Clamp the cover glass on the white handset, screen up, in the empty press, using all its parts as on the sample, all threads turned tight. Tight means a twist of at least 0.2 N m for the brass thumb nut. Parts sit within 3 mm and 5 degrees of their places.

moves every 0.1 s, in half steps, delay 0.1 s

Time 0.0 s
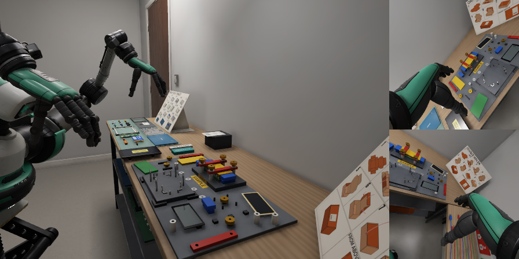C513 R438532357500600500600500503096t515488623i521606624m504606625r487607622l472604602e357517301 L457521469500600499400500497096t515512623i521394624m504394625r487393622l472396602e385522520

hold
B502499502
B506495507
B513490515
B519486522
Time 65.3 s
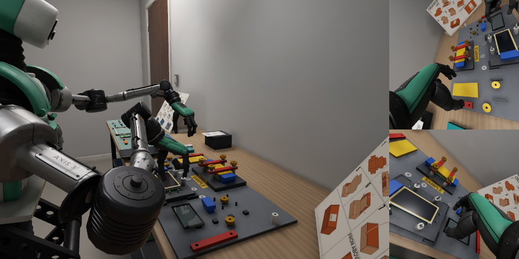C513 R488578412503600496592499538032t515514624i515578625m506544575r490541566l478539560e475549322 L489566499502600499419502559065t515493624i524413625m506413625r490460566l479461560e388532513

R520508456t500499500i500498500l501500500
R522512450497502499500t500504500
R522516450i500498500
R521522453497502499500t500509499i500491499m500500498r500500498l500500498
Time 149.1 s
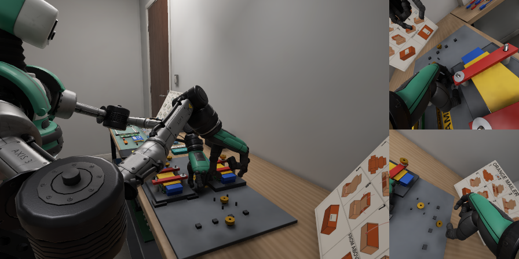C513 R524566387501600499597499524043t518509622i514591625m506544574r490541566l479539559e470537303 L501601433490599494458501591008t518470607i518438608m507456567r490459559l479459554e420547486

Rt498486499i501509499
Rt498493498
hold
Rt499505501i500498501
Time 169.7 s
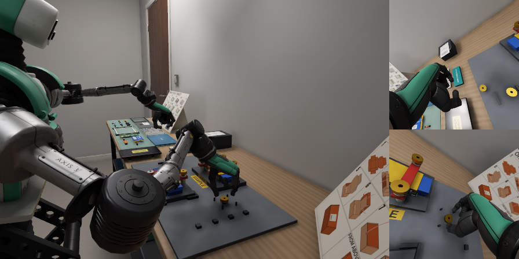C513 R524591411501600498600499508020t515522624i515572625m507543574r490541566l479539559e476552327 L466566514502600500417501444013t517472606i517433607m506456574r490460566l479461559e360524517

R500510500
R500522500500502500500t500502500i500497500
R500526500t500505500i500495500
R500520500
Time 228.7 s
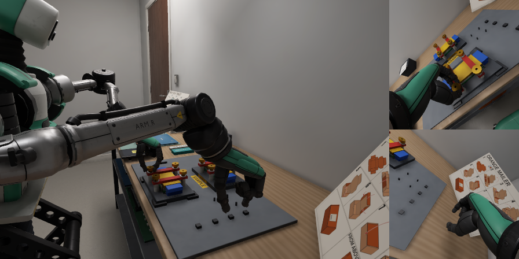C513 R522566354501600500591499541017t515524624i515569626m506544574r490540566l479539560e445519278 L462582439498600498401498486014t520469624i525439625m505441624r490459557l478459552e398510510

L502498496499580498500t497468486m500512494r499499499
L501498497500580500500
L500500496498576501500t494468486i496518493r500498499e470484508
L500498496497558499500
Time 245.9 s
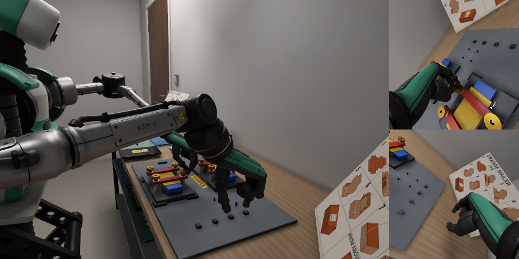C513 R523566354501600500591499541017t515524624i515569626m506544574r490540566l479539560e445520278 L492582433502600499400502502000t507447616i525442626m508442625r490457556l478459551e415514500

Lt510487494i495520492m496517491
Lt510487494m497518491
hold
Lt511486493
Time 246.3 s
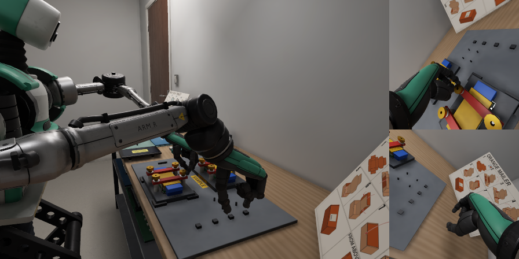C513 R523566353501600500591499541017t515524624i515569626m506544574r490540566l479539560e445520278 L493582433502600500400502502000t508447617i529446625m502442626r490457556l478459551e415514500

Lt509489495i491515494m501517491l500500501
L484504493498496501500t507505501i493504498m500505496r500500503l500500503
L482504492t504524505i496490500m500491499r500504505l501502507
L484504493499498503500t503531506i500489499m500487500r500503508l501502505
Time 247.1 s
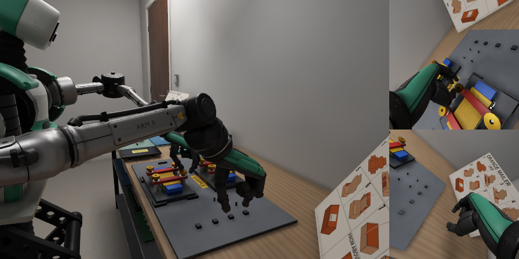C513 R522566354501600500591499541017t515524624i515569626m506544574r490540566l479539560e445520278 L490582432501600499400501500038t512480623i524428625m506427626r490460565l478460558e415514500

Lt502497501m501501499l500500501
Lt499488500
L498498501500484500500t498487500
L498498501500454500500t499493500
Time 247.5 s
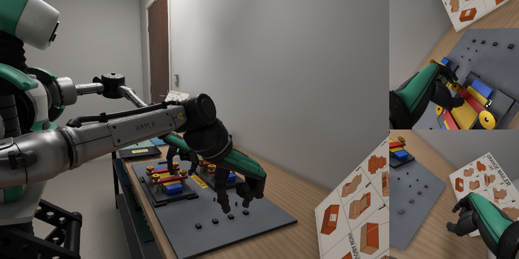C513 R523566353501600500591499541017t515524624i515569626m506544574r490540566l479539560e445520278 L491583432501600499400501499040t516483624i524428625m507428625r490460566l478460559e415514499

L499500498500428500500e543504459
L499500498500416500500
L500500500500412500500e552508439
L498500501501412502500
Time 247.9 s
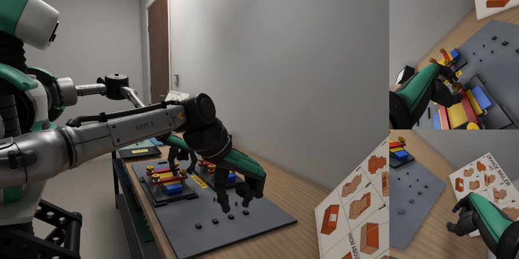C513 R522566353501600500591499541017t515524624i515569626m506544574r490540566l479539560e445520278 L490583432501600499414500450035t516479625i524428625m507428625r490460566l478460559e424516490

L498498501501428502500
L497500499501460502500
hold
hold
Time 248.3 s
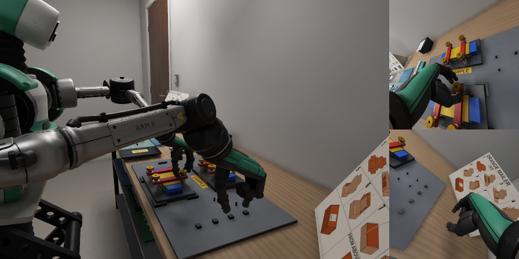C513 R523566353501600500591499541017t515524624i515569626m506544574r490540566l479539560e445520278 L490583432500600499441499419035t515479625i524428625m507428625r490460566l478460559e429518483

L502500499501498497500t500498500i500502500m500501501
L505498497501496497500t500496499m500501500
Lt501485497i499507499m499506499r500499498l501500499
L502500499500502500500t499496500i500504500m500504500r500499500l501501501
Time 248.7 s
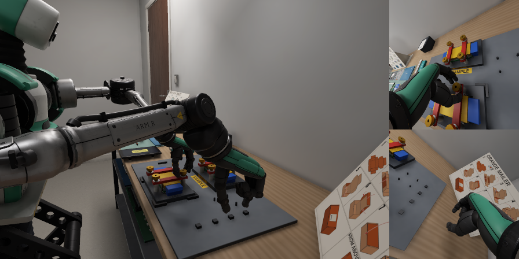C513 R522566353501600500591499541017t515524624i515569626m506544574r490540566l479539560e445520278 L491583432501600499443500418031t516476624i524430625m507429625r490460566l478460559e430518482

L500500500t499502500i500504500m500504500
Lt499505501i500503501m500504501r500500501l500500501
Li500504500m500505500
Li500505500m500505500
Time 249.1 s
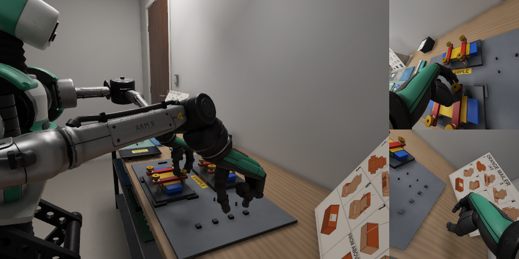C513 R522566353501600500591499541017t515524624i515569626m506544574r490540566l479539560e445520278 L491583432501600499442500419024t515476624i523436626m506436625r490459566l479461560e430518482

Li500505500m500505500
Lt500496500i500501500m500501500
Lt502483496i499506497m499506497r500500498l500500498
Lt503472491i498512495m499512494r500500497
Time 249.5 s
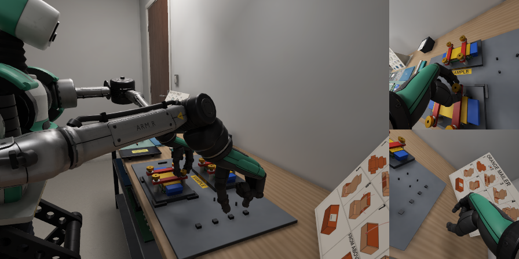C513 R523566354501600500591499541017t515524624i515569626m506544574r490540566l479539560e445520278 L491583432501600499442500419019t515473624i524438625m506439625r490459566l479461559e430518482

Lt503468487i497516494m499515492l501500497
Lr500500497
L500498500500510500500t503469488i497517494m500517492r500500497l501499498e495490507
L500498500500530500500r500500497l501500498e485486522
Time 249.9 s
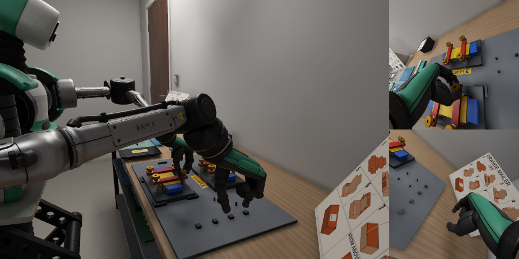C513 R523566353501600500591499541017t515524624i515569626m506544574r490540566l479539560e445520278 L491583432501600500440500420016t516471624i523439625m506439625r490460562l479460556e430517482

L500498500500544500500r500500497l500500498
L500498500500548500500
L501498497499540498500t499468487m498514493r500499497l500500498
L502498496499530498500
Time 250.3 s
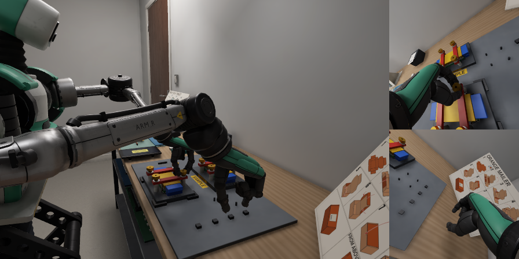C513 R522566354501600499591499541017t515524624i515569626m506544574r490540566l479539560e445520278 L491583432501600499419500442015t517471624i523439625m508442624r490459559l479460554e425516489

L501498495500520500500i498518493m498512494r500499498l500499498
L501498495500518500500e492494510
L503498494499518498500t500469487m498511495r499499498
L501498495499518498500
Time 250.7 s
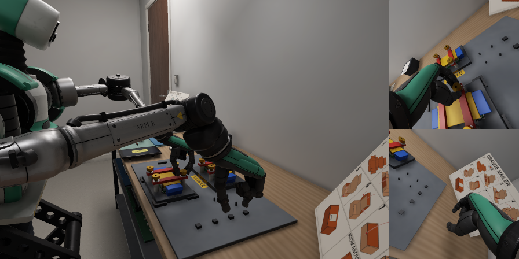C513 R522566354501600500591499541017t515524624i515569626m506544574r490540566l479539560e445520278 L491583432501600499411501455015t517471624i522438625m506444624r490458557l478459552e423515492

L501498495500516500500t499469487m499509495r499499499l500499499
L503498494500516500500
L501500497500500500500
hold
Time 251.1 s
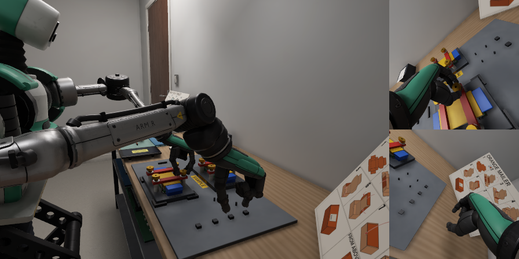C513 R522566354501600499591499541017t515524624i515569626m506544574r490540566l479539560e445520278 L491583432501600499409501460014t517470624i522438626m505444624r490458556l478458551e421515493

L501500497500496500500
Lt497470487i498520492m500509496r500499500
hold
L501498497500502500500
L502498499500512500500
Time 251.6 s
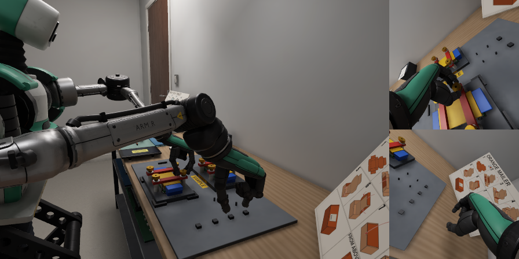C513 R522566353501600500591499541017t515524624i515569626m506544574r490540566l479539560e445520278 L491583432501600499409501458014t516470624i522438626m505444624r490457556l478458551e422515493

L502498499500524500500
L500498500500532500500
L502498499500534500500t496470487m501507496
L501498497500524500500
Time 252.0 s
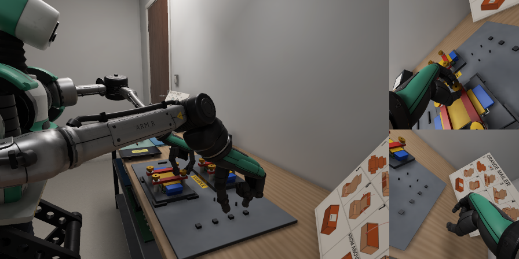C513 R522566354501600500591499541017t515524624i515569626m506544574r490540566l479539560e445520278 L491583433501600499403501476014t517470624i522437626m505445624r490457556l478458551e418515496

hold
hold
L501500497500500500500t496474490i499519493m500506497
L501500497500496500500t497489497i500508498m500502499e504494495
Lt500501500i499500500m500499500
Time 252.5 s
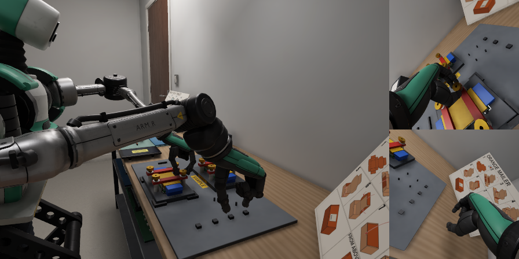C513 R522566354501600500591499541017t515524624i515569626m506544574r490540566l479539560e445520278 L491583433501600499402501478015t517471624i523437626m506444624r490457556l478458551e418515497

Li499499500
Lt499501500i499498500m500498500
L499494498t499501500i500498500m500498500
L498464497t499503500i500496500m500495500
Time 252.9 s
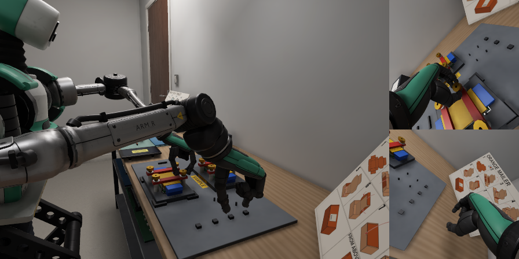C513 R522566353501600500591499541017t515524624i515569626m506544574r490540566l479539560e445520278 L491583432501600499402501478020t517473624i522435626m506442624r490457556l478458551e418515497

L494434494500498500500t499508499i501493499m500486500r500500503l500501501
L483424491500490500500t498505500i501495499m500486500r500503506l501502505e496464498
L470434488500478500500m500491501r500501504l500501504e503462489
L458454480500470500500i501499500m500498501r500503504l500501503e510470482
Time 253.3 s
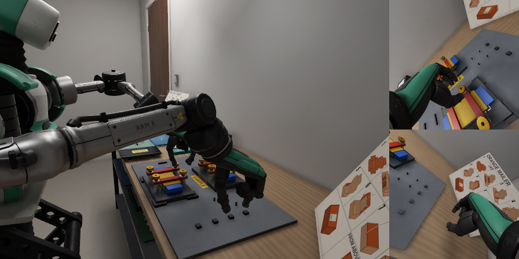C513 R522566353501600500591499541017t515524624i515569626m506544574r490540566l479539560e445520278 L489570431502600499404501473036t516479624i523429625m506428624r490459560l478460554e417508496

L451474475498464501500t500499500r500502503l501502503e516480479
L447494473498462501500t500499500r500502503l501501503e522486473
L446510471501462502500r500500502e528498469
L450524474501462502500e533508465
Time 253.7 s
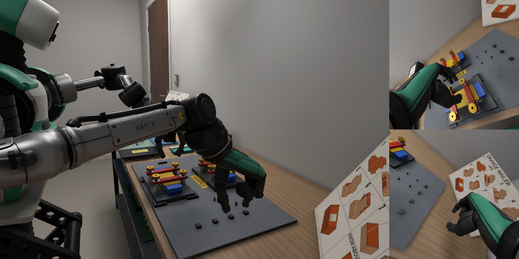C513 R522566353501600500591499541017t515524624i515569626m506544574r490540566l479539560e445520278 L477566425501600499415500447035t515478624i523428625m506428625r490461564l479461558e422505491

L457536479501464502500r500499501l500500501
L470550485501474502500r500499501l500500501
L482556490500486500500r500499501
L491538496498494501500
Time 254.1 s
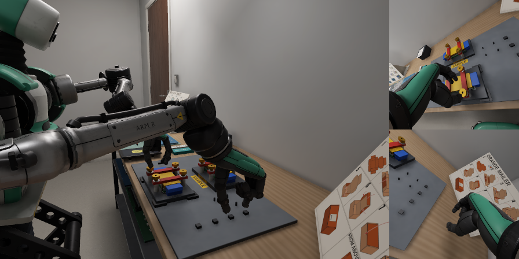C513 R522566353501600500591499541017t515524624i515569626m506544574r490540566l479539560e445520278 L470574422501600499427500432035t515478624i523428625m506428625r490460565l478461559e427510485

L496514500
hold
hold
L500508500
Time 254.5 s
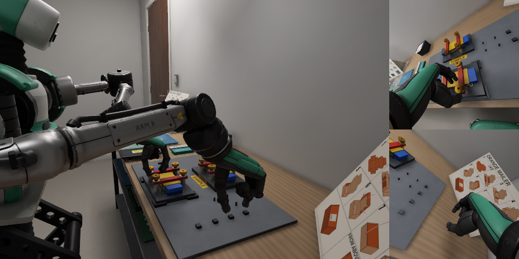C513 R522566353501600500591499541017t515524624i515569626m506544574r490540566l479539560e445520278 L470578422500600499428499431035t515478624i523428625m506428625r490460566l478461559e427511485

L500516500t500498500i500502500m500503500
L500520500t500496500m500502500
L500520504t501486497i499507499m500507498r500500498l501499499
L500512521t500498500i500501500m500502500r500500501l501500500e492498510
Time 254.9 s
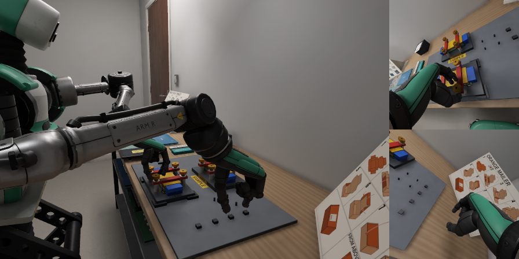C513 R523566353501600500591499541017t515524624i515569626m506544574r490540566l479539560e445520278 L470581422500600499428499431027t516473624i523431625m506431625r490460565l478461559e428513485

L503502537t500490498i500505499m500506499r500500499l500500499
L515498545t498503501i501498501m500497501r500500501l500500501
L528500539
L541500522t502499500
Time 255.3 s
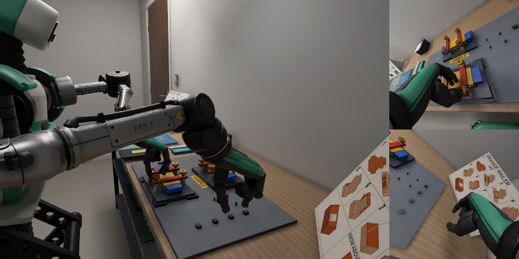C513 R522566353501600500591499541017t515524624i515569626m506544574r490540566l479539560e445520278 L472582429500600499428499431032t512479625i524432625m506432625r490460566l479461559e424512490

L541500499t503496500i500499500
L531498477t505496500
L514498461t506498500
L492500458t506502500
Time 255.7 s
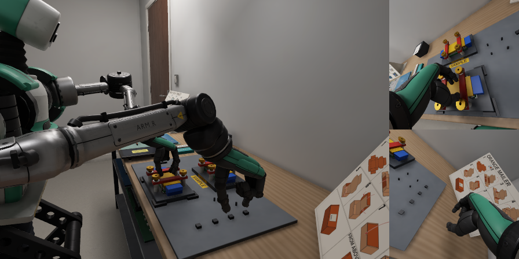C513 R523566354501600499591499541017t515524624i515569626m506544574r490540566l479539560e445520278 L478582427500600499428499431025t513471624i524431625m506430625r490460566l479461559e427513486

L474500464t505505501e515496478
L464500482t502508501
L459500496t497504502i500503500m500503500
L469502502t495498501i500505500m500505500
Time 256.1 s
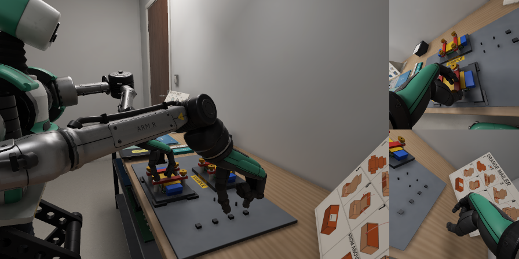C513 R523566353501600500591499541017t515524624i515569626m506544574r490540566l479539560e445520278 L472582422501600499428500431028t521475624i524431625m506431625r490460566l479461559e428512485

L480502498t494501500i500505500
Li500506500m500505500
L499500498i500506500m500505500
Li500506500m500505500
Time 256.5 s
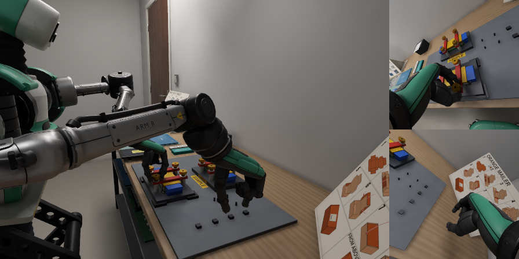C513 R523566353501600500591499541017t515524624i515569626m506544574r490540566l479539560e445520278 L470582422501600499428499431023t516475624i524438626m506437625r490460566l479461559e428513485

Lt500499500i500502500m501500500
Lt500490498i499505498m500503498r500500499l500500499
Lt501479494i498510496m500508496r500500497l500500497
Lt503469488i497516493m499514493l501500497
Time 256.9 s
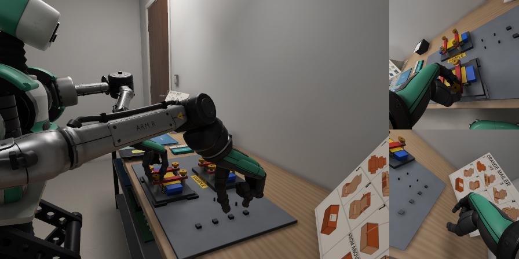C513 R523566353501600500591499541017t515524624i515569626m506544574r490540566l479539560e445520278 L470582422500600499428499431018t516472624i524440626m506438625r490460565l478461558e428513485

Lt503469488i497517493m499515493r500500497
Li497517493m499516493r500500497l501499498
Ll501499498
L497498499r500500497l500500498
Ll500500498
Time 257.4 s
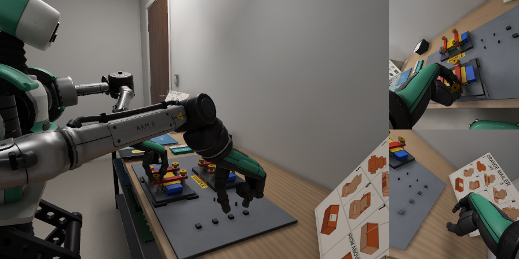C513 R523566353501600500591499541017t515524624i515569626m506544574r490540566l479539560e445520278 L470582422500600499428499431015t516470624i525441625m506439625r490460560l479460554e428513485

Lr500499497l500500498
hold
Lr500499498l500499498
hold
L499498498500516500500t502470488r500499498
L500498500500546500500
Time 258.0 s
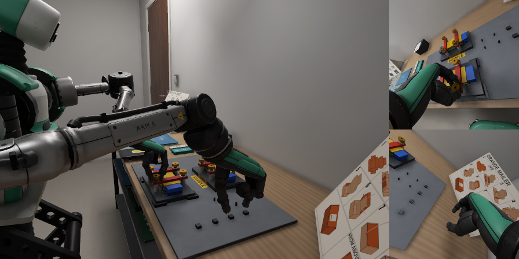C513 R523566353501600500591499541017t515524624i515569626m506544574r490540566l479539560e445520278 L470582422500600499425499434015t516470624i525441625m506439625r490458557l478459551e427513485

L500496500500568500500e459480549
L500496500499576498500
L502496499499578498500
L502496499499578498500e444488551
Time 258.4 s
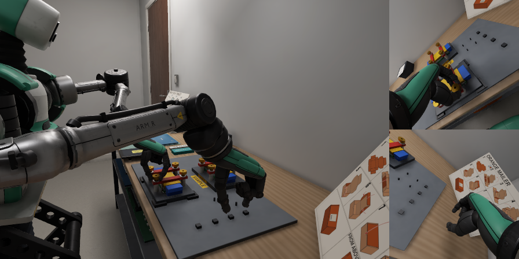C513 R522566353501600500591499541017t515524624i515569626m506544574r490540566l479539560e445520278 L470582422500600498402500480015t516471624i525441625m506439625r490458556l478459551e418510496

L500496500499576498500
L500496500500576500500
L500498500500576500500e459490529
L500498500500576500500
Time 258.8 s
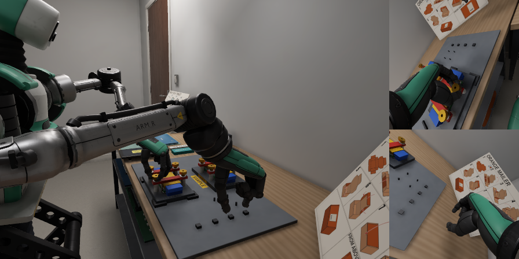C513 R523566353501600500591499541017t515524624i515569626m506544574r490540566l479539560e445520278 L470582422500600498406500535015t518471624i525441625m506440625r490458556l478459551e408508504

L500498500500576500500
L498498501498572501500t498469487r499499500l500499500e493484500
L498498501497562499500
L500498500499546498500
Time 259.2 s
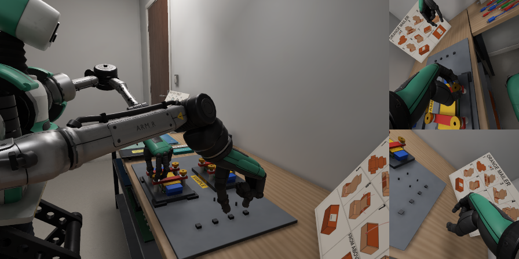C513 R523566353501600500591499541017t515524624i515569626m506544574r490540566l479539560e445520278 L470582422500600498434502575015t520471624i525440625m505441625r490457556l478458551e406505505

L500498500500532500500
L498500501500488500500
Lt493470487i495518492m500512493
hold
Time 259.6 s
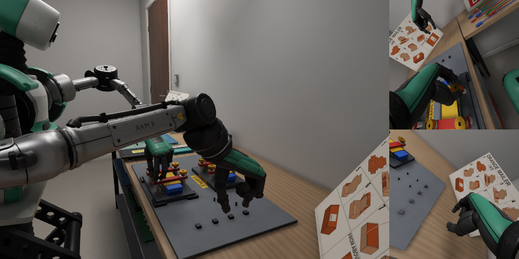C513 R522566353501600500591499541017t515524624i515569626m506544574r490540566l479539560e445520278 L470582422500600497435502576015t520470624i525440625m505441625r490457556l478458551e406505505

hold
hold
L500498500500518500500
L500498500500534500500t494470487i498518493
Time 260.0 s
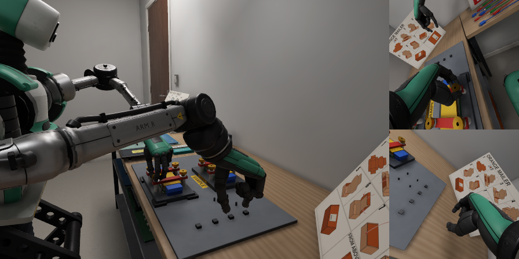C513 R522566353501600500591499541017t515524624i515569626m506544574r490540566l479539560e445520278 L470582422500600497439502579015t519470624i523440625m505441624r490457556l478458551e406506505

L500500500500542500500
L501500502500540500500
L501498502500526500500t492470487m500514493
hold
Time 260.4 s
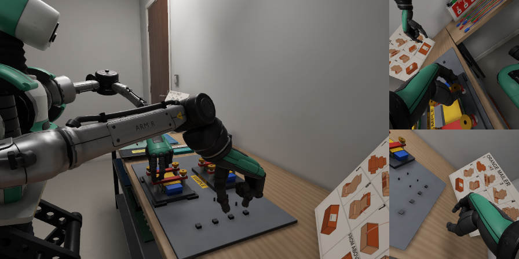C513 R522566354501600500591499541017t515524624i515569626m506544574r490540566l479539560e445520278 L470582422500600497460503591014t517470624i526441625m505440624r490457556l478458551e407512505

hold
hold
L499500498500518500500t500472488
L499500498500534500500
